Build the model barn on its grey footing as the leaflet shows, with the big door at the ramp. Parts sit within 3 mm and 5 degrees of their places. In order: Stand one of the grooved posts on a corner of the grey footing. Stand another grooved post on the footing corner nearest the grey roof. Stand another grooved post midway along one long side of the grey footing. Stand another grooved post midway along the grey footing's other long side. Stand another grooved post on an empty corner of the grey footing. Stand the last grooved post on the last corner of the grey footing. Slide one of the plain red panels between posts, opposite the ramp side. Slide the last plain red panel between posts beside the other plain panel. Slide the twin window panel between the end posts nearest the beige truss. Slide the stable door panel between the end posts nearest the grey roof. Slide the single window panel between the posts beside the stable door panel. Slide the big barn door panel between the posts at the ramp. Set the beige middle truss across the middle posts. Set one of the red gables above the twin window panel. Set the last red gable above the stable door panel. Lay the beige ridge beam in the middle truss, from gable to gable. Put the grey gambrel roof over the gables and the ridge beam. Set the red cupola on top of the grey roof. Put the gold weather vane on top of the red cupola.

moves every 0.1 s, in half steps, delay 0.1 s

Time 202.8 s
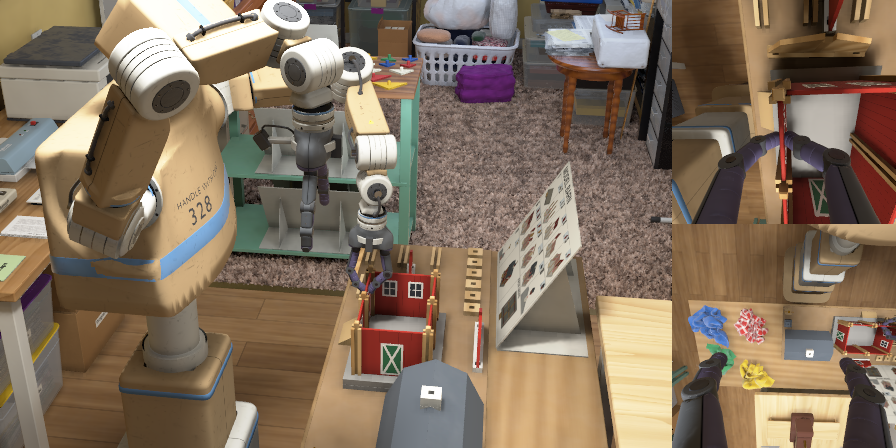C527 R492661568500600500515500599126t500426646i500574647e440597547 L514761684495600498599504486000t500506645i500491646e504658726

Lt500502500i500498500
Lt500504500i500496500
Lt500512500i500490500
Lt500519500i500484500
Lt500514500i500489500
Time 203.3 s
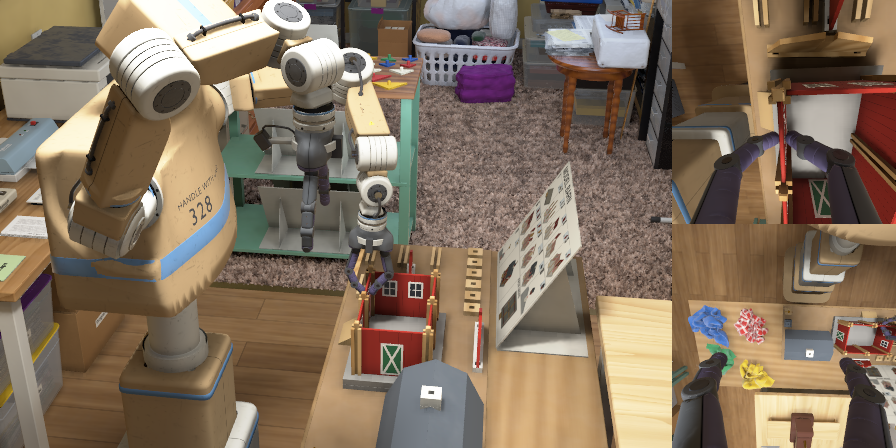C527 R492661568500600500515500599126t500426646i500574647e440597547 L514761683495600498599505486010t500512646i500486646e504659726

Li500494500
Lt500501500
hold
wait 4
L499484504500496500500
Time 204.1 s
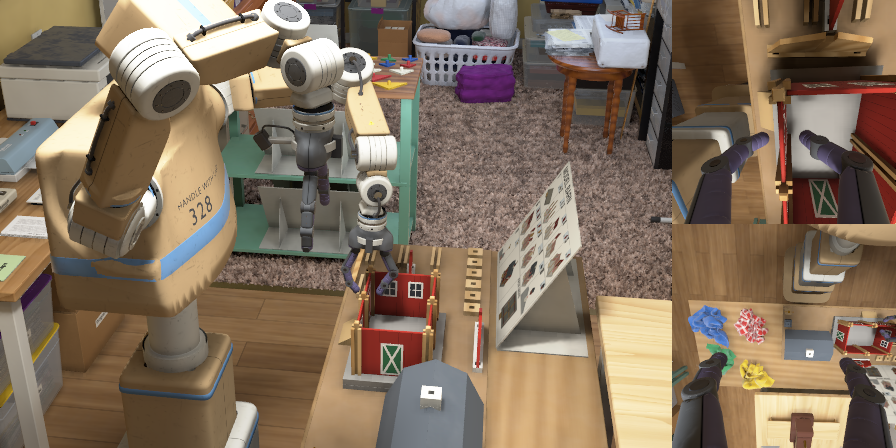C527 R492661568500600500515500599126t500426646i500574647e440597547 L514761684495600498599505486034t500526646i500475646e504659726

L503462509499486502500
L507452512501476502500
L509460517501470504500
L513470520501464504500
